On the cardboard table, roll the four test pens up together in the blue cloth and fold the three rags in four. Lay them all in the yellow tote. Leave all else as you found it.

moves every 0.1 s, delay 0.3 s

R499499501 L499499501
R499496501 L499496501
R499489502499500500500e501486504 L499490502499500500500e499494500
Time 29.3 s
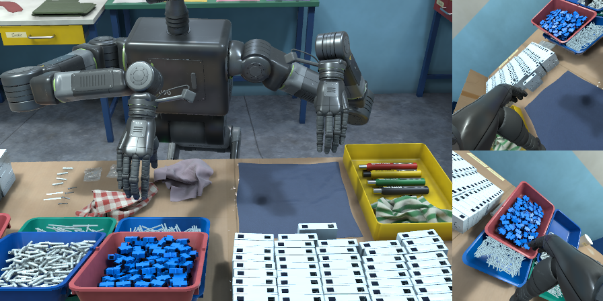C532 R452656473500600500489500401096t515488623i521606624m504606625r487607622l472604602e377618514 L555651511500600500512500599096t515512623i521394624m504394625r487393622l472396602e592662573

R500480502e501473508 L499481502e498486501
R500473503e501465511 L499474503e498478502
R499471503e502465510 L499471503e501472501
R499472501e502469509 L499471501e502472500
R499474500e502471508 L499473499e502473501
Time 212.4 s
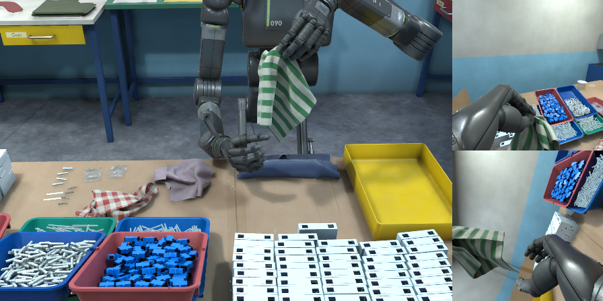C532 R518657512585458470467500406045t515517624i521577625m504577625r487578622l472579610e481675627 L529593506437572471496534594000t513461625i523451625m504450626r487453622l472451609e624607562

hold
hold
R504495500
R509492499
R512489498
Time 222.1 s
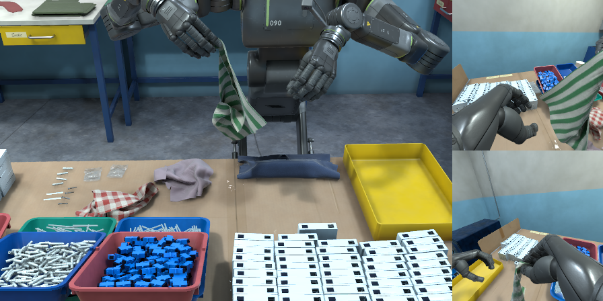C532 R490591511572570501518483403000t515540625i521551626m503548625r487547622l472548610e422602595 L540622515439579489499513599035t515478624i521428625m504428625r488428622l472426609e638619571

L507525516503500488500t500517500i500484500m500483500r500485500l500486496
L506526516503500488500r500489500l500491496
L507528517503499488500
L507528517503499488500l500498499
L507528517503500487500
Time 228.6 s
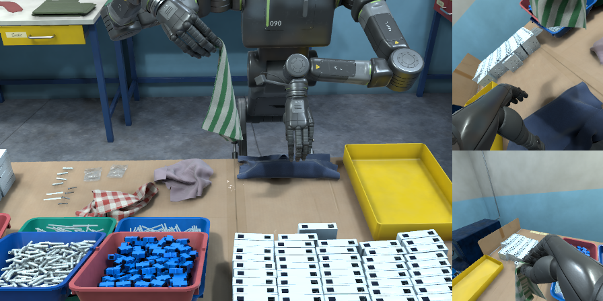C532 R490591511572570501519483403000t515540625i521551626m503548625r487547622l472548610e422602595 L542679542500600500499500600094t515508624i521399626m504399625r487398622l473402606e622633570

L499517501500500500500e497505503
L499517501e497504502
L499516500
L500518501
L500515501
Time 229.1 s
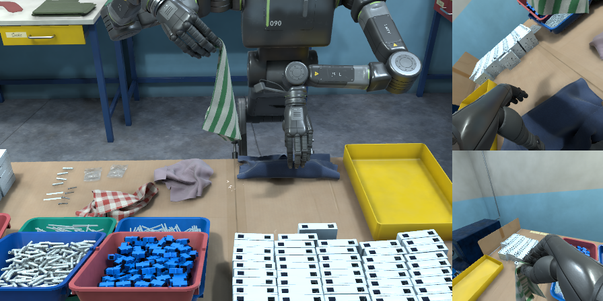C532 R490591511572570501519483403000t515540625i521551626m503548625r487547622l472548610e422602595 L542687542500600500499500600094t515508624i521399626m504399625r487398622l473402606e621636572

L501510501
hold
hold
hold
hold
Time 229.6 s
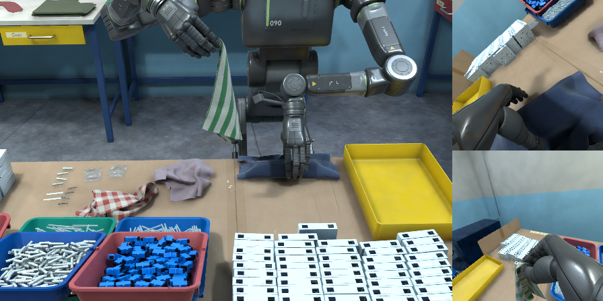C532 R490591511572570501519483403000t515540625i521551626m503548625r487547622l472548610e422602595 L541694542500600500499500600094t515508624i521399626m504399625r487398622l473402606e620639574

L501501500
L501502500
L501503501
L500503501
L500503501
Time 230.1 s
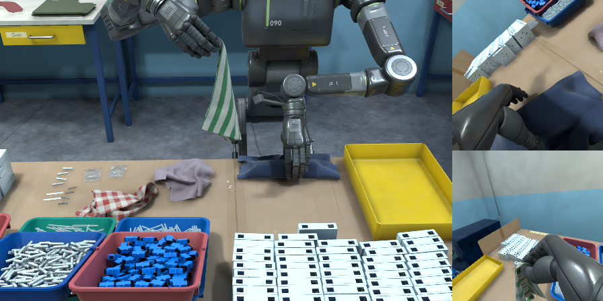C532 R490591511572570501519483403000t515540625i521551626m503548625r487547622l472548610e422602595 L541695542500600500499500600094t515508624i521399626m504399625r487398622l473402606e620639574

L500503501
L501503501
L501503501
hold
hold
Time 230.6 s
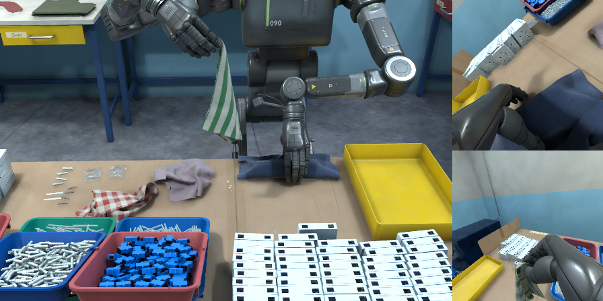C532 R490591511572570501519483403000t515540625i521551626m503548625r487547622l472548610e422602595 L541697542500600500499500600094t515508624i521399626m504399625r487398622l473402606e620640574

hold
L500499502t500498500i500503500m500503500r500502500l499504502
L500499503t500496500i500505500m500505500r500504500l499506503
L501499503t500496500r500504500
Lt500496500i500504500m500505500r500504500l500504502
